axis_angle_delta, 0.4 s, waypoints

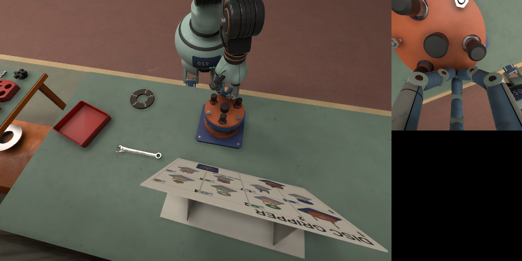R 399 53 124, 0 0 -100, -94 -35 1, 5, tips 0 -11 145, 8 5 144, -9 6 144. Base. Camera 806 -47 614, -48 -2 -88, 1 100 -2

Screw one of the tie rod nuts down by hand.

position: 0.0 0.0 -0.2; rotation: 0.02 -0.85 0.52 0.2; gripper: 1.7; thumb: 0.0 -0.6 0.1; index: 0.7 0.3 0.2; middle: -0.5 0.3 0.2
base: 0.0 0.0 0.0
